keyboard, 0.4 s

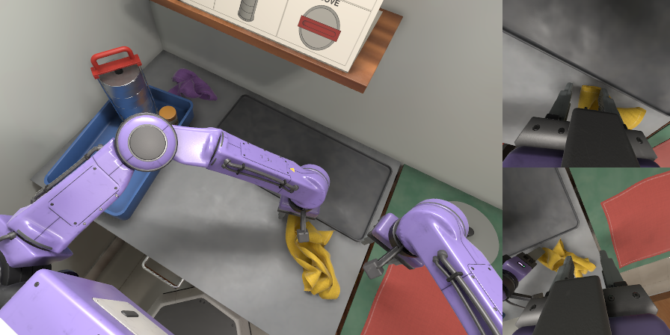R 303 636 132, 6 100 7, 74 0 -68, 50. L 145 780 247, 0 100 0, 97 0 -23, 50. Base. Camera 798, 4 89 45, 100 -4 0

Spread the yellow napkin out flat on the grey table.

L> a1 f6
